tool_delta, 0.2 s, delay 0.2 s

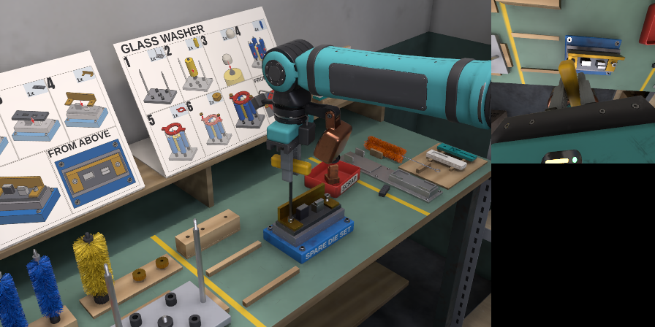R 70 559 927, 0 100 0, 53 0 85, 19. Camera 749, -2 50 87, 100 4 0

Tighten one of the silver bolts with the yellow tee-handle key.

R500500496500500408481
